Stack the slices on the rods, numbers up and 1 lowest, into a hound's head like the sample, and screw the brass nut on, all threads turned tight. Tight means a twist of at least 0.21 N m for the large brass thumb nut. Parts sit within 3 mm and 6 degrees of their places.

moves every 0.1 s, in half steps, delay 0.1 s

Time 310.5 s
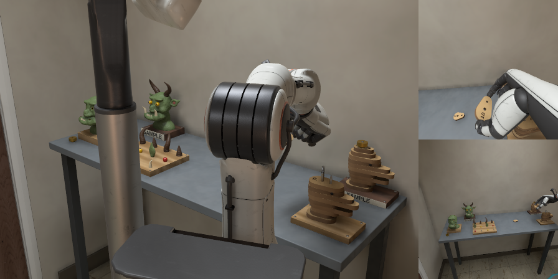C521 R553605549468577556587500549046t522519677i522610678m509563591r486559581l469559574e514547396

R509470494500528500500
R513466492498534499500
R515462489498540499500
R521458480498548499500
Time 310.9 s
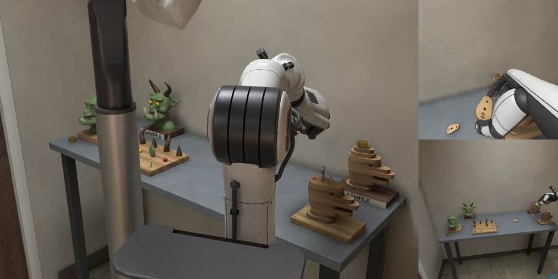C521 R557598547483577562597501526046t522519677i522610678m509563591r486559581l469559574e515548394

R525460471498552499500
R523474460497554498500
R519494452493554500500
R513510450482550502500
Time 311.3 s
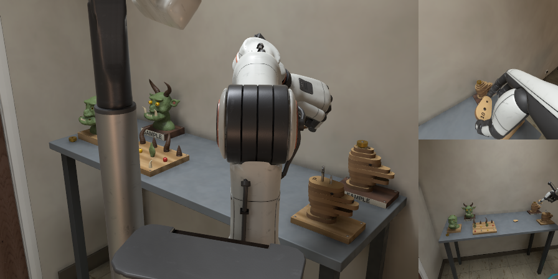C521 R563592539509578562599500486046t522519677i522610678m509563591r486559581l469559574e517547396

R506518453471546507500
R502526458465542512500
R501530460461540517500
R500534458459538520500
